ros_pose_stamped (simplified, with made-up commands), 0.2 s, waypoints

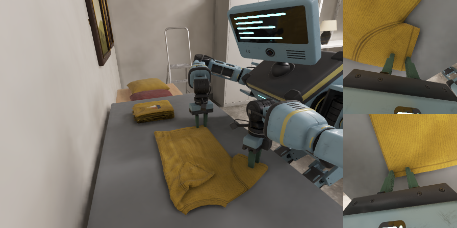R 458 -139 17, 0 0 -100, 100 2 0, 31. L 374 200 17, 2 1 -100, -85 -52 -2, 30. Base. Camera 755 709 483, -15 -90 -41, -98 19 -6
right_pose: {position: {x: 0.4582, y: -0.1392, z: 0.0171}, orientation: {x: -0.700, y: -0.714, z: -0.002, w: 0.000}}
right_gripper: {position: 0.0311}
left_pose: {position: {x: 0.3744, y: 0.2002, z: 0.0169}, orientation: {x: -0.872, y: 0.490, z: -0.004, w: 0.009}}
left_gripper: {position: 0.0297}
base: {forward: 0.0000, left: 0.0000, turn_left: 0.000}

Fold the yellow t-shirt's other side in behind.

right_pose: {position: {x: 0.4564, y: -0.1404, z: 0.0127}, orientation: {x: -0.700, y: -0.714, z: -0.002, w: 0.001}}
right_gripper: {position: 0.0281}
left_pose: {position: {x: 0.3742, y: 0.1998, z: 0.0126}, orientation: {x: -0.873, y: 0.488, z: -0.004, w: 0.008}}
